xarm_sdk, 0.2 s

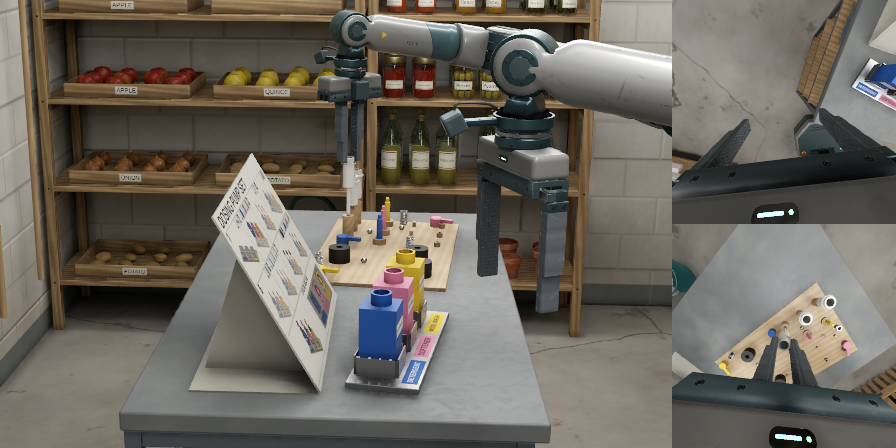R 484 -702 187, 1 0 -100, -97 -25 -1, 22. L 674 310 254, 0 0 -100, 0 -100 0, 128. Base. Camera 1323 1401 679, -35 -90 -27, -93 36 0
right.set_servo_cartesian([484.1, -701.8, 186.7, -179.6, -0.2, -75.7])
right.set_gripper_position(147)
left.set_servo_cartesian([674.2, 309.8, 254.5, -179.9, 0.2, 0.0])
left.set_gripper_position(850)
base.move(0.0, 0.0, 0.0)

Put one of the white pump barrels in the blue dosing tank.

right.set_servo_cartesian([500.3, -651.7, 217.1, -179.9, -0.1, -75.7])
right.set_gripper_position(3)
left.set_servo_cartesian([674.4, 309.8, 254.5, -180.0, 0.2, 0.0])
base.move(0.0, 0.2, 0.0)
